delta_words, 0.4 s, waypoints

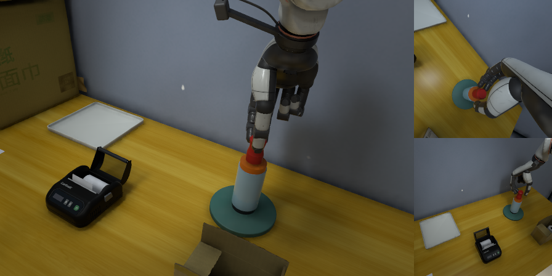R 129 313 505, -5 95 -31, 17 31 93, 41, tips 21 35 177, 34 97 178, 9 98 178, -14 57 94, -30 56 84. Camera 1262, 5 54 84, 100 -10 0

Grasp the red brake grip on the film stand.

R right 1 near 2 ccw 39 tipleft 1 close 1t500501500i500500500m500500500r500500500l500500499
